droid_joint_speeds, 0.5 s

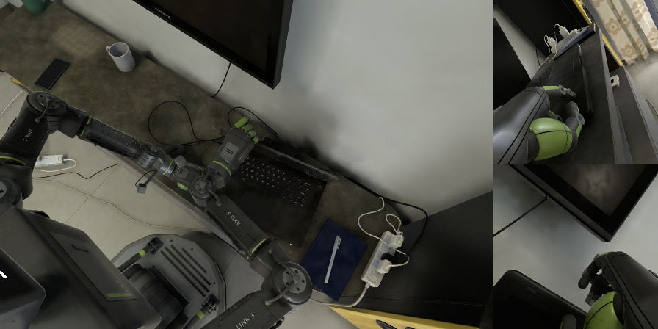R joints 63 17 -91 102 -24 -76 92, 567 49 253, 75 13 -65, 64 11 76, 24, tips 20 20 105, 17 74 108, 6 44 74, -10 40 66, -21 39 59. L joints 56 50 -108 96 6 7 48, 386 107 -2, 12 -31 -94, -36 87 -33, 0, tips 33 -78 95, 30 -115 119, 5 -40 64, -10 -38 58, -22 -37 55. Torso joints 227. Camera 257 -230 1029, 28 25 -93, 67 -74 0

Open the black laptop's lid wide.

[-0.01, 0.02, -0.03, 0.08, -0.02, -0.07, 0.00, 0.74, -0.005, -0.004, 0.003, 0.000, 0.000, 0.000, 0.000, 0.000, 0.000, 0.000, 0.000, 0.000, 0.000, 0.000, 0.000, 0.04, 0.00, -0.03, 0.00, 0.01, 0.01, 0.02, 1.00, 0.000, 0.000, 0.000, -0.001, 0.014, 0.000, 0.000, 0.000, 0.000, 0.000, 0.000, 0.000, 0.000, 0.000, 0.000, -0.001]
